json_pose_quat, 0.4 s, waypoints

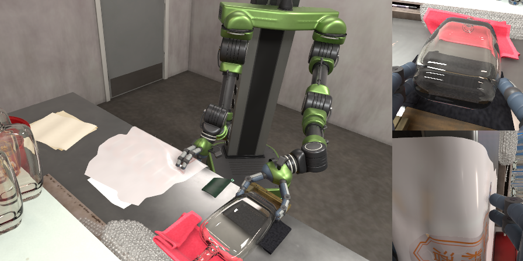R 590 -475 727, 68 -62 -39, 29 -27 92, 83, tips 0 -53 145, 12 48 147, -12 48 147. L 819 -286 805, 69 -63 -35, -68 -74 0, 103, tips 0 61 146, 12 -59 147, -12 -60 147. Camera 1350 -570 1403, -83 13 -55, 11 99 7
{"right": {"position": [0.590, -0.475, 0.727], "rotation": [0.503, 0.763, 0.338, 0.225], "gripper": 0.083, "thumb": [0.000, -0.053, 0.145], "index": [0.012, 0.048, 0.147], "middle": [-0.012, 0.048, 0.147]}, "left": {"position": [0.819, -0.286, 0.805], "rotation": [0.207, 0.768, -0.297, 0.529], "gripper": 0.103, "thumb": [0.000, 0.061, 0.146], "index": [0.012, -0.059, 0.147], "middle": [-0.012, -0.060, 0.147]}}

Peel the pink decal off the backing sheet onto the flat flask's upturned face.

{"right": {"position": [0.525, -0.489, 0.723], "rotation": [0.556, 0.710, 0.341, 0.266], "gripper": 0.084, "index": [0.012, 0.051, 0.147], "middle": [-0.012, 0.045, 0.147]}, "left": {"rotation": [0.206, 0.768, -0.296, 0.529], "gripper": 0.089, "thumb": [0.000, 0.051, 0.147], "index": [0.012, -0.053, 0.148], "middle": [-0.012, -0.050, 0.148]}}
